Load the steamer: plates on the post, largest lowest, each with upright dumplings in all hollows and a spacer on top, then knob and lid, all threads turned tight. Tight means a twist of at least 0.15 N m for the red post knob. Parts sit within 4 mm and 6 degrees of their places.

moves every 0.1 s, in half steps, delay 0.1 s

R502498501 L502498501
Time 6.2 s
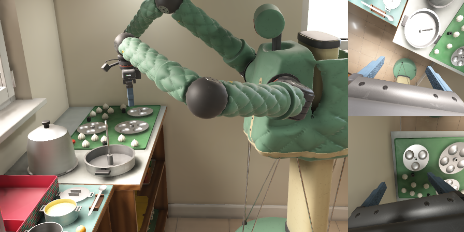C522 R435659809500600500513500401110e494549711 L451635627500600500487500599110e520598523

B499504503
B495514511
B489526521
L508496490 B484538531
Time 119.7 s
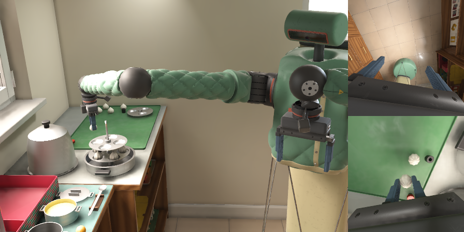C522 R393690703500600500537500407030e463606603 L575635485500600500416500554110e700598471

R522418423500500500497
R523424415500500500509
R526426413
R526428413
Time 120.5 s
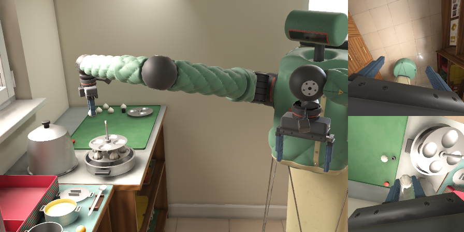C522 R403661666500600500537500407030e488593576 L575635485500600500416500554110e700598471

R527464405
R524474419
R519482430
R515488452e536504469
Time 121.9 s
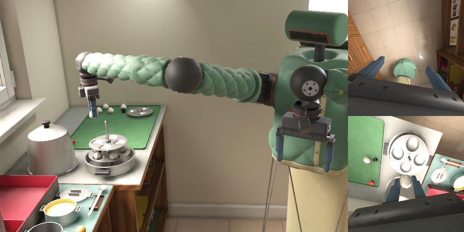C522 R409656643500600500537500407030e503593562 L575635485500600500416500554110e700598471

R501558503499498502500
R501576503
R501582503e488546491
R501576503
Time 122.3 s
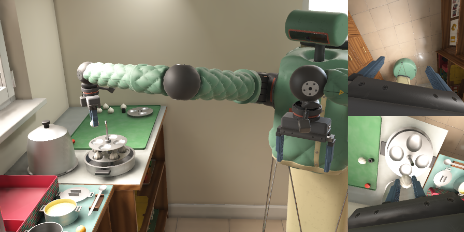C522 R409670644500600500538500408030e501600561 L575635485500600500416500554110e700598471

R501558503
R504544501
R504528501
R504518501
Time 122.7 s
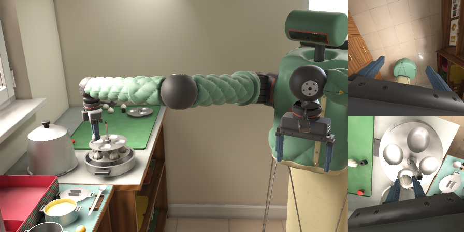C522 R408682643500600500538500408030e499606560 L575635485500600500416500554110e700598471

R501512503500500500515
hold
hold
R502496501
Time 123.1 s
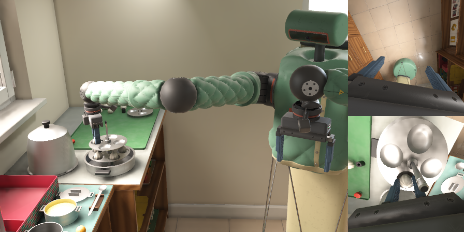C522 R408685644500600500538500408045e499607560 L575635485500600500416500554110e700598471

hold
hold
R502486501
R502472501
R500450504e506480502
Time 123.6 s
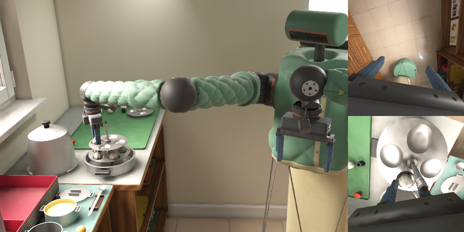C522 R408683644500600500538500408045e499606560 L575635485500600500416500554110e700598471

R501440509500500500503
R501450518
R502470527500498500500
R499488534500492500500
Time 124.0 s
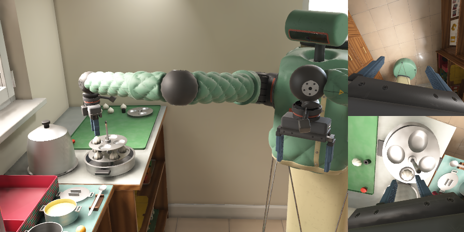C522 R408674646500600500538500408048e499600562 L575635485500600500416500554110e700598471

R500504539500486500500
R497520555500482500500
R498532575500480500500
R498542592500476500500e441514550
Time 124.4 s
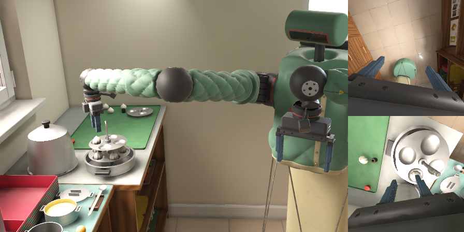C522 R408676656500600500548500412048e492600568 L575635485500600500416500554110e700598471

R498548603500474500500e439512555
R497548604500474500500
R498548603500474500500
R497546598500474500500
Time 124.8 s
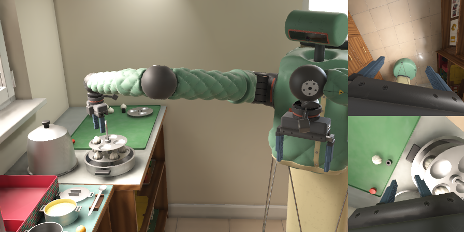C522 R407687677500600500563499423048e478602582 L575635485500600500416500554110e700598471

R497542594502476501500
R500534582501480503500
R502528565499484502500e468512543
R500518548500488500500
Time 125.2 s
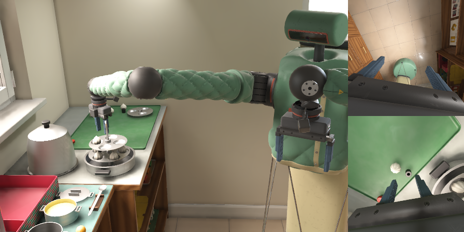C522 R406696695500600500575500434048e468605595 L575635485500600500416500554110e700598471

R501510530500492500500
R502504516
R501500507502498501500
hold
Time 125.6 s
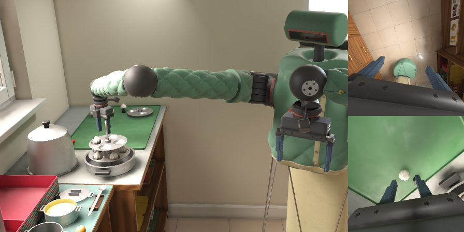C522 R406699701500600499578499438048e466606598 L575635485500600500416500554110e700598471

hold
hold
R501502503
R499512502
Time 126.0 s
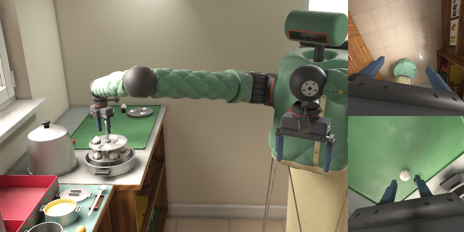C522 R405699701500600500579500438048e466607598 L575635485500600500416500554110e700598471

R497526503
R497534503499498502500
R499534502
R500528500500500500497
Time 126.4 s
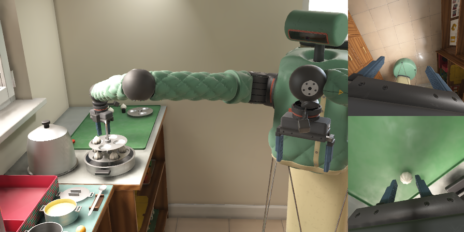C522 R404706702500600500579500439048e464610599 L575635485500600500416500554110e700598471

R502518501500500500496
R502510501
R502504501500500500497
hold
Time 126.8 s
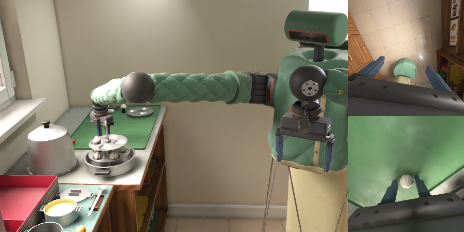C522 R404710701500600500579500439041e463612600 L575635485500600500416500554110e700598471

hold
R502496501499500502497
hold
R502494501500500500497
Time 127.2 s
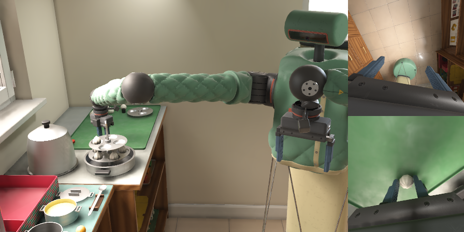C522 R404710701500600500579500439038e463612600 L575635485500600500416500554110e700598471

hold
R502496501500500500497
hold
hold
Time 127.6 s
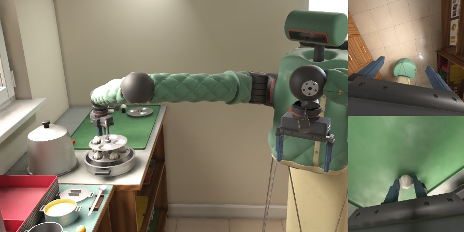C522 R404710701500600500579500439034e463612600 L575635485500600500416500554110e700598471

hold
R504484500
R504470500500500500497
R502444501500500500496e510476491
R502422501
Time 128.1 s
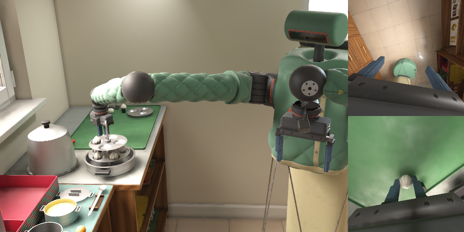C522 R404706701500600500579500439032e464609599 L575635485500600500416500554110e700598471

R503400497
R505388493
R504384489
R505384487e529454481
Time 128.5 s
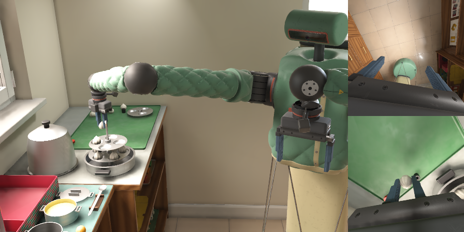C522 R405686700500600500579500439030e469599597 L575635485500600500416500554110e700598471

R506386479e533454477
R509392467e538458470
R513406445
R518428428
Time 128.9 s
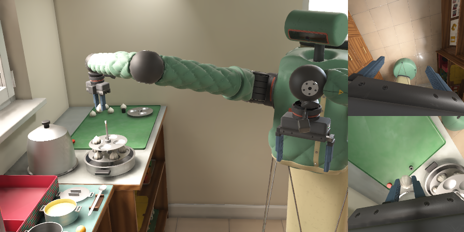C522 R406663695500600500579500439030e477589591 L575635485500600500416500554110e700598471

R520454407
R525476396
R525490389
R527496390
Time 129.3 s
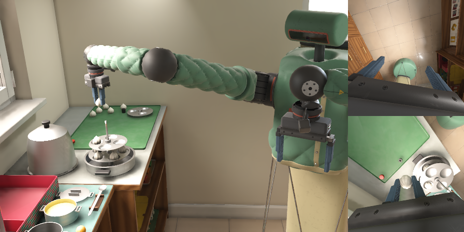C522 R410655672500600500579500439030e490589576 L575635485500600500416500554110e699598471

R526498387e574516424
R525496394
R523494393
R523498399
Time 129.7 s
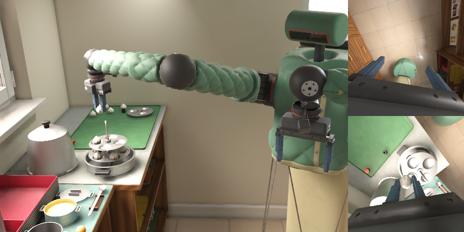C522 R415655651500600500579500439030e505591562 L575635485500600500416500554110e699598471

R521498409
R517498429
R510496452
R506498468
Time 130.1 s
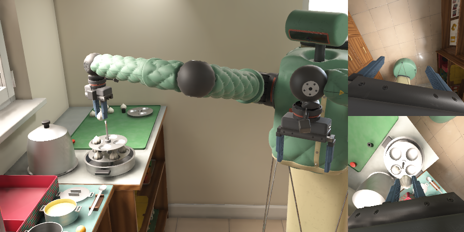C522 R419655634500600500579500439030e515594554 L575635484500600500416500554110e699598471

R503498486e512504492
R502498494
hold
hold
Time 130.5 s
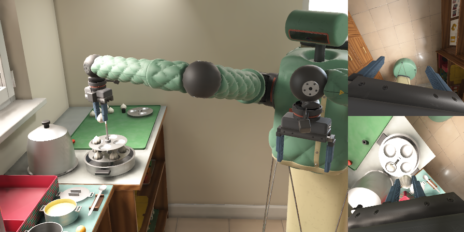C522 R419655630500600500579500439030e517593553 L575635485500600500416500554110e700598471

hold
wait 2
R499498504
hold
hold
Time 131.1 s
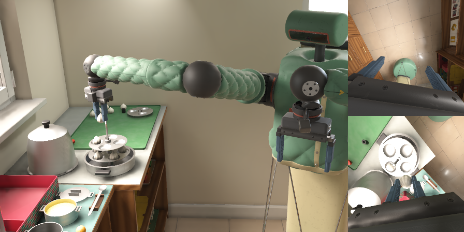C522 R419655630500600500579500439030e517593553 L575635485500600500416500554110e700598471

R501498503
hold
R501500503
R501508503
R503518503
R503538503
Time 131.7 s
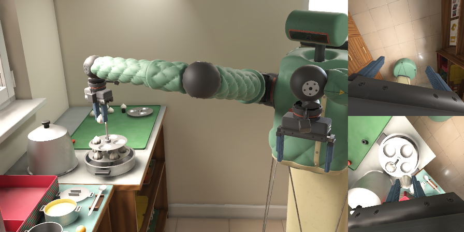C522 R419658630500600500579500439030e517594553 L575635485500600500416500554110e700598471

R501558503
R500576504
R500582504
R501574503e494544489
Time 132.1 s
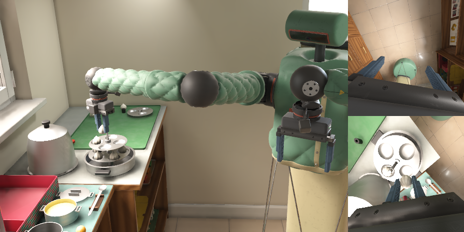C522 R419672631500600500579500439030e514602551 L575635484500600500416500554110e700598471

R501562503e495536491
R501544503
R503530503
R502520501
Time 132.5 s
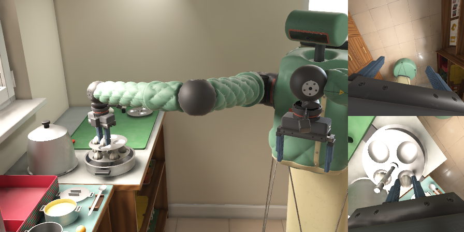C522 R419683631500600500579500439030e513607551 L575635485500600500416500554110e700598471

R500512500499500502515
hold
R501500503500500500500
hold
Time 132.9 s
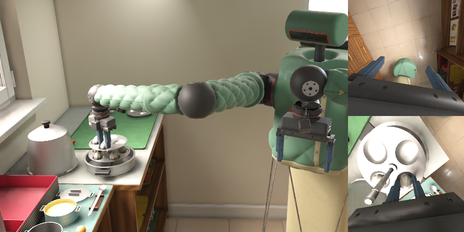C522 R419685631500600500579500439045e513608551 L575635485500600500416500554110e700598471

hold
hold
R501486503
R501470503
R501446503
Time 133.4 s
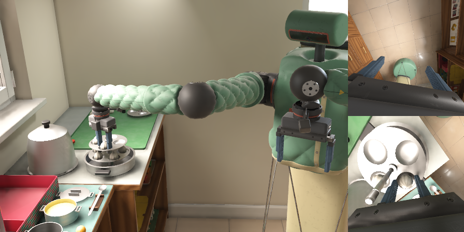C522 R419683631500600500579500439045e513607551 L575635485500600500416500554110e700598471

R502424501
R502404501e516458504
R501394503e514454508
R500402506e510460508
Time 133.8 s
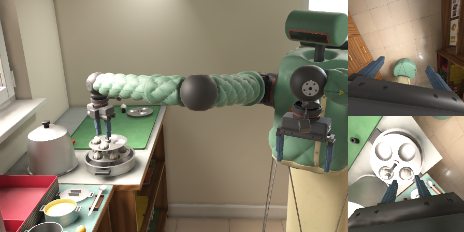C522 R419667631500600500579500439045e516597552 L575635485500600500416500554110e700598471

R497420514500500500503e503470510
R492446531500502500500
R486474551500506500500
R479502574500508500500
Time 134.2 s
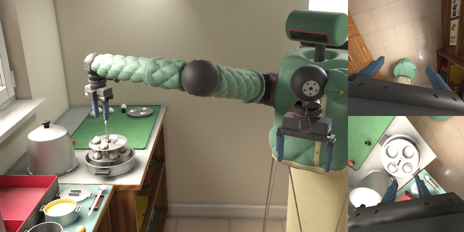C522 R418652636499600500578500437048e513591556 L575635484500600500416500554110e699598471

R474520591500508500500
R473530605500510500500
R472532607500510500500e423516553
R471530609500510500500e422514559
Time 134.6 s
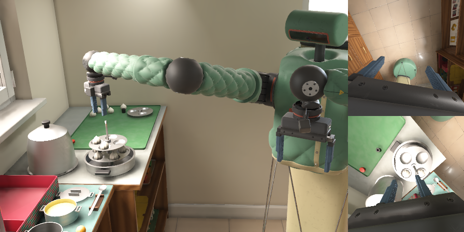C522 R413657654500600500574500433048e498593567 L575635485500600500416500554110e700598471

R471528605500510500500
R473528605500510500500
R472530607500510500500
R472530607499510502500
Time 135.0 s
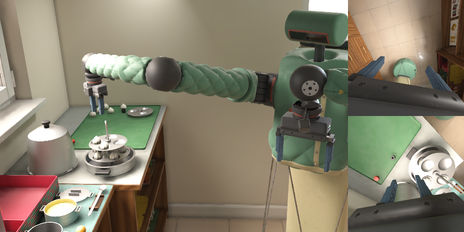C522 R406664676500600500569499428048e481595582 L575635485500600500416500554110e700598471

R472528607501510503500
R475526606502510501500e441520573
R476526603502510501500e444520575
R475528606499510502500
